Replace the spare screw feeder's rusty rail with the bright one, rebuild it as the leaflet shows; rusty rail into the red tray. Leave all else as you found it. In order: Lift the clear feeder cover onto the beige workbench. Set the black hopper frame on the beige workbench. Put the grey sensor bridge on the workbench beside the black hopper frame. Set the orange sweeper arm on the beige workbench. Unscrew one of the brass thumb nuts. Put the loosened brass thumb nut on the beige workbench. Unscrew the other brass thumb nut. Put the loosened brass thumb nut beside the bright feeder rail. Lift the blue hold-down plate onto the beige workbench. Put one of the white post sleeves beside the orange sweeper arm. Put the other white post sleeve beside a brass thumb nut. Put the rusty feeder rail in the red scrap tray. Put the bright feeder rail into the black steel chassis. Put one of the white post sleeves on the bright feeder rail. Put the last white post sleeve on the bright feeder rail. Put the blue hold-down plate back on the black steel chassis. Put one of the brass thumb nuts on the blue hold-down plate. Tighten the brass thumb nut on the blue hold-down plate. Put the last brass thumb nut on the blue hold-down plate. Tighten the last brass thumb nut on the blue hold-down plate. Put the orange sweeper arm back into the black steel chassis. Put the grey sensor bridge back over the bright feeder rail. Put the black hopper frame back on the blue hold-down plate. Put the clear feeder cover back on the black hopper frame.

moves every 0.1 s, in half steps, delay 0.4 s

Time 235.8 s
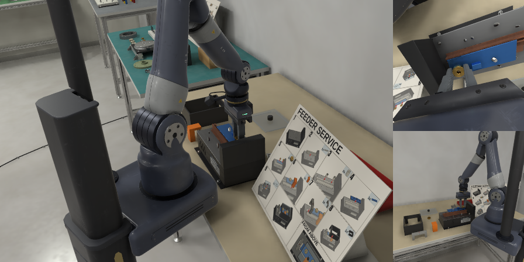C529 R518669536500600500460500591027e486539505

hold
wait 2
R502500498500500500510
R502500498500502500508
hold
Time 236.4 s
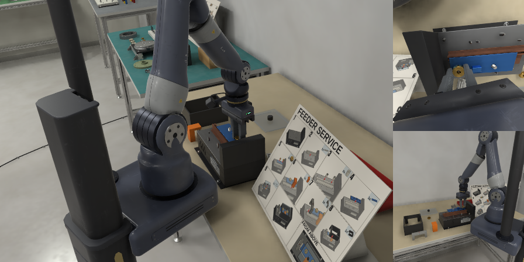C529 R518669536500600500450500586027e486539505

hold
R502498500500504500500
R502498500500540500500
R500500498500586500500
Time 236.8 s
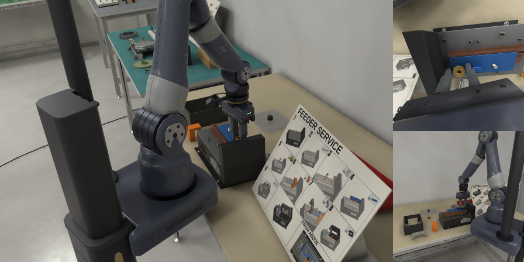C529 R518669535500600500450500587035e487539505

R500500498500610500500
R500500498500616500500
R500500500500616500500
R500500500500616500500
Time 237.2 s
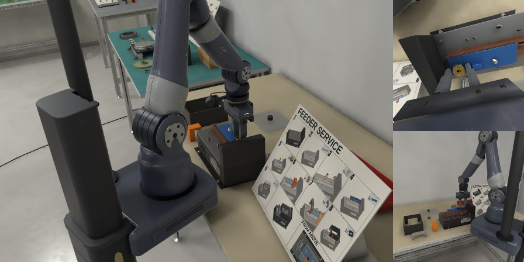C529 R518669536500600500471500596035e487539505

R500500498500618500500
R500498498500618500500
R500498500500616500500
R500500500500616500500
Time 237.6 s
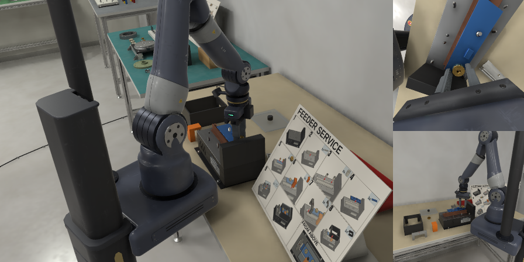C529 R518669536500600500555500583035e487539505

R500500498500616500500
R500500498500616500500
R500500498500614500500
R500500500500618500500
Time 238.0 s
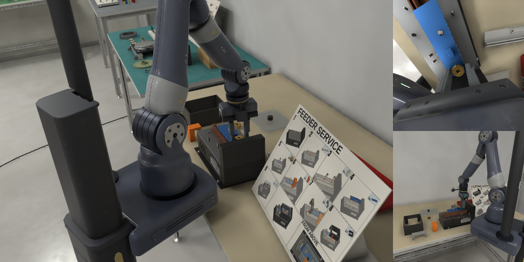C529 R518669536500600500600500509035e486539505

R500498500502616500500
R500498498502618500500
R500500498500616500500
R500500500500616500500
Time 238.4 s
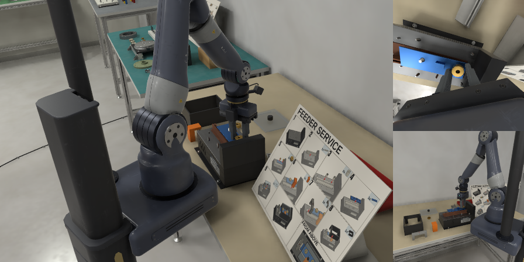C529 R518669535500600500570500429035e487539505

R500500500500618500500
R500500498502616500500
R500500498502618500500
R500498498500614500465
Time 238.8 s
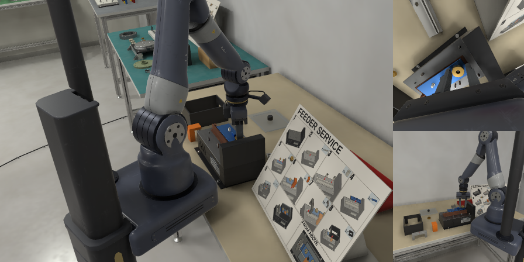C529 R518669536500600500488500401035e486539505

R500498500500574500500
R500500500500528500500
R500500500
R500500500500498500500
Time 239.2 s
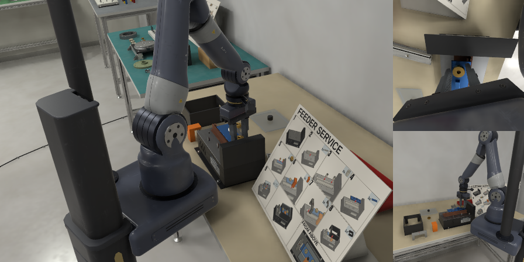C529 R518669535500600500415500447035e487539505

R500500500500460500500
R500500500500412500500
R500500500500390500500
R500500500500382500500
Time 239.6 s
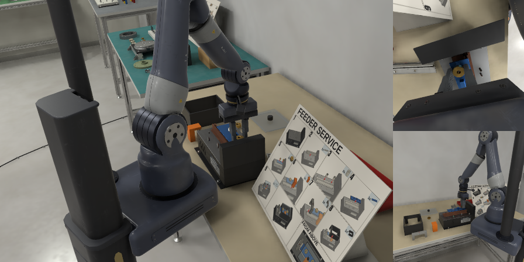C529 R518669535500600500405500468027e486539505

R498500498500384500500
R498500498500382500500
R498500498500382500500
R498500498500382500500
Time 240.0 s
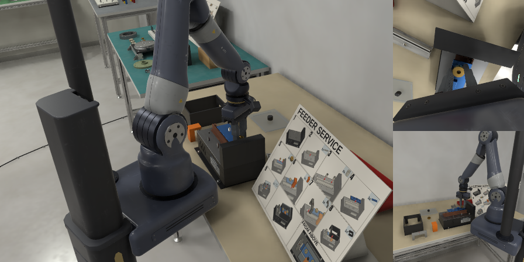C529 R518669536500600500444500417027e486539505

R498500496500384500500
R498500496500382500500
R498500496498384500500
R498500494498382500500
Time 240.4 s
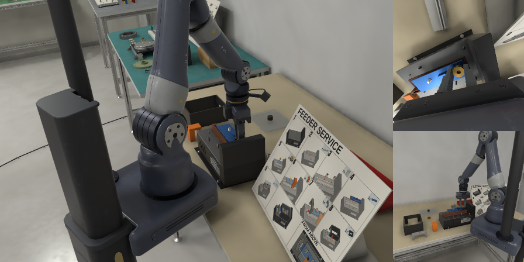C529 R518669536500600500530500405027e486539505

R500500494498382500500
R500500494498382500500
R500500494500382498500
R502500494500382498500
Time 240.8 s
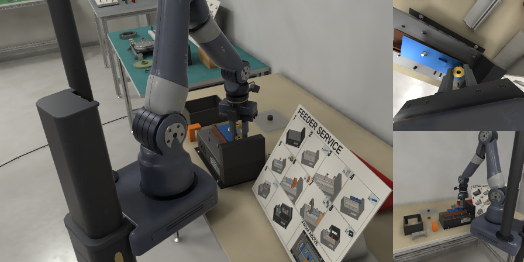C529 R518669536500600500593500463027e486539505

R502500494498382498500
R502500494498384498500
R504500496500382498500
R504500496500382498500
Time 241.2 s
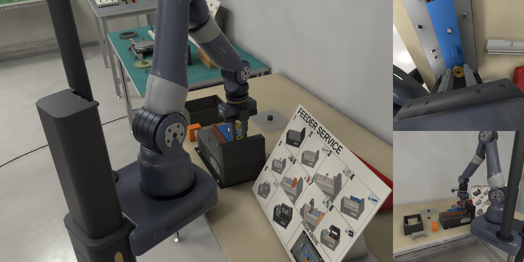C529 R518669536500600501587500550027e486539505

R504500496500384498500
R504500496500388498500
R504500498500422498500
hold
